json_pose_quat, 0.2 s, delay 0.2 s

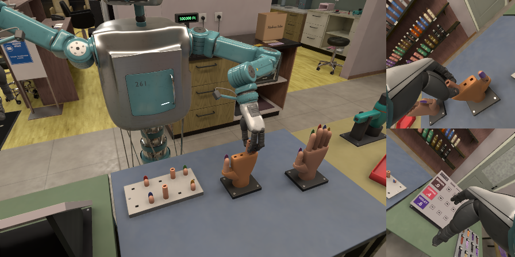R 375 -426 1157, 0 0 -100, 100 0 0, 96, tips 15 -12 123, 21 106 124, 4 106 125. L 566 208 975, 0 0 -100, -100 -2 0, 11, tips 15 -33 124, 22 -61 126, 4 -58 125. Base. Camera 1043 -162 1431, -78 30 -56, 36 93 -1
{"right": {"position": [0.375, -0.426, 1.157], "rotation": [0.000, 0.707, 0.707, 0.000], "gripper": 0.096, "thumb": [0.015, -0.012, 0.123], "index": [0.021, 0.106, 0.124], "middle": [0.004, 0.106, 0.125]}, "left": {"position": [0.566, 0.208, 0.975], "rotation": [0.002, 0.713, -0.702, 0.001], "gripper": 0.011, "thumb": [0.015, -0.033, 0.124], "index": [0.022, -0.061, 0.126], "middle": [0.004, -0.058, 0.125]}, "base": [0.000, 0.000, 0.000]}

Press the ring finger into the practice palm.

{"left": {"position": [0.564, 0.209, 0.950], "gripper": 0.000, "thumb": [0.018, -0.060, 0.113], "index": [0.020, -0.043, 0.118], "middle": [0.005, -0.049, 0.120]}}
